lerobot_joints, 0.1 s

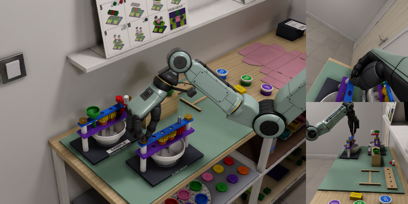R joints -18 26 100 24 -95 -32, 611 272 179, 0 1 -100, 52 86 1, 6, tips 20 43 149, 31 67 149, 8 69 150, -13 48 80. Torso joints 724. Base. Camera 115 1134 1000, 39 -72 -57, -87 -49 3
{"j1.pos": -17.7, "j2.pos": 25.6, "j3.pos": 100.3, "j4.pos": 23.9, "j5.pos": -95.4, "j6.pos": -32.4, "grip.pos": 5, "thumb_x.pos": 19.6, "thumb_y.pos": 43.1, "thumb_z.pos": 149.1, "index_x.pos": 30.7, "index_y.pos": 67.0, "index_z.pos": 149.5, "middle_x.pos": 8.2, "middle_y.pos": 69.2, "middle_z.pos": 149.8, "ring_x.pos": -13.2, "ring_y.pos": 48.5, "ring_z.pos": 79.9, "t1.pos": 723.7, "forward.pos": 0.0, "left.pos": 0.0, "turn_left.pos": 0.0}

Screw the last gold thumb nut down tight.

{"j1.pos": -22.1, "j2.pos": 21.8, "j3.pos": 105.6, "j4.pos": 9.3, "j5.pos": -91.3, "j6.pos": -12.6, "grip.pos": 6, "thumb_x.pos": 19.8, "thumb_y.pos": 43.2, "thumb_z.pos": 149.0, "index_x.pos": 31.2, "index_y.pos": 68.8, "index_z.pos": 149.7, "middle_x.pos": 8.3, "middle_y.pos": 68.8, "middle_z.pos": 150.0, "ring_x.pos": -13.2, "ring_y.pos": 48.5, "ring_z.pos": 80.0, "t1.pos": 723.2, "forward.pos": 0.0, "left.pos": 0.0, "turn_left.pos": 0.0}
